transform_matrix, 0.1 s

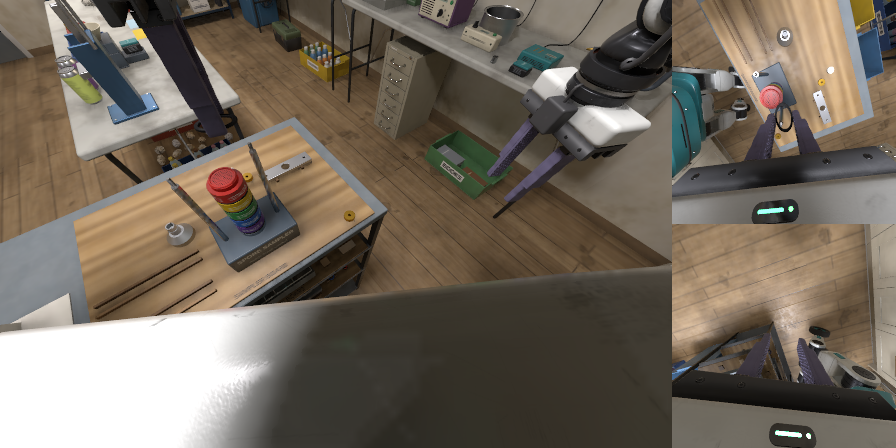R 378 -350 161, 0 0 -100, -100 -8 0, 50. L 426 130 297, 1 0 -100, 97 25 1, 32. Base. Head -6 60. Camera 136 -7 486, 49 -5 -87, -10 -99 0
right matrix: 0.082 -0.997 -0.003 0.378 -0.997 -0.082 0.000 -0.350 -0.001 0.003 -1.000 0.161; gripper: 0.050
left matrix: -0.246 0.969 0.005 0.426 0.969 0.246 0.001 0.130 -0.001 0.005 -1.000 0.297; gripper: 0.032
base: 0.000 0.000 0.000
head: -0.101 1.051

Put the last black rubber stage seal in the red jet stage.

right matrix: 0.082 -0.997 -0.002 0.378 -0.997 -0.082 0.000 -0.350 0.000 0.002 -1.000 0.162
left matrix: -0.329 0.944 -0.004 0.397 0.944 0.329 0.002 0.145 0.003 -0.003 -1.000 0.290; gripper: 0.031
